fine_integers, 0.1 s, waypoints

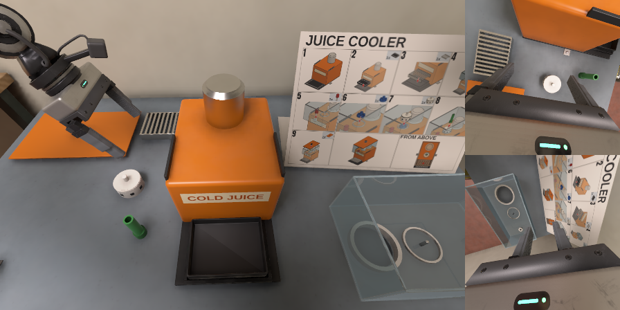R 368 -340 348, 16 0 -99, 99 2 16, 40. L 429 218 138, 1 -46 -89, -100 -2 0, 108. Base. Head 0 51. Camera 116 0 443, 63 0 -78, 0 -100 0
36776,-33980,34755,21159,21588,1687,4019,42888,21780,13831,19804,-19300,4773,10772,0,0,0,-2,8893

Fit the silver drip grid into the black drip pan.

36787,-33988,34727,21161,21591,1679,4019,45559,23126,12577,19796,-19314,4931,10772,-26,-7,1,73,8859
